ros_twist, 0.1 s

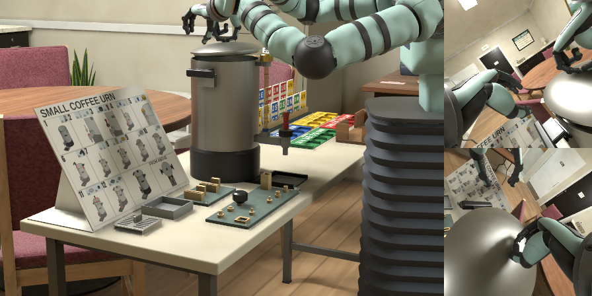R 555 -80 371, 0 0 -100, 99 11 0, 0, tips 14 31 90, 16 44 92, 5 38 52. L 612 41 403, 28 -47 -84, -78 40 -48, 39, tips 12 -13 104, 20 -65 105, 5 -64 106. Base. Camera 311 1824 548, 13 -96 -24, -99 -13 0

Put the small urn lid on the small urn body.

right_twist: {linear: {x: 0.007, y: 0.005, z: -0.033}, angular: {x: -0.15, y: -0.28, z: 0.00}}
right_gripper: {position: 0.000}
right_thumb: {thumb_x: 0.000, thumb_y: 0.000, thumb_z: 0.000}
right_index: {index_x: 0.000, index_y: 0.000, index_z: 0.000}
right_middle: {middle_x: 0.000, middle_y: 0.000, middle_z: 0.000}
left_twist: {linear: {x: 0.000, y: 0.000, z: 0.000}, angular: {x: 0.00, y: 0.00, z: 0.00}}
left_gripper: {position: 0.038}
left_thumb: {thumb_x: 0.000, thumb_y: 0.000, thumb_z: 0.000}
left_index: {index_x: 0.000, index_y: 0.000, index_z: 0.000}
left_middle: {middle_x: 0.000, middle_y: 0.000, middle_z: 0.000}
cmd_vel: {linear: {x: 0.000, y: 0.000}, angular: {z: 0.00}}
